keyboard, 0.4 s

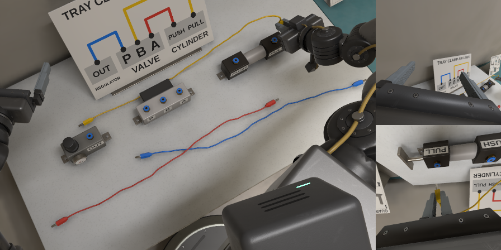R 266 968 641, -33 63 70, -84 14 -52, 12. L -351 722 377, 6 27 96, 100 1 -7, 110. Camera 1119, 0 94 33, 100 0 0

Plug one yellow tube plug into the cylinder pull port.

R> d2 f32 s1 e1 j5 x12
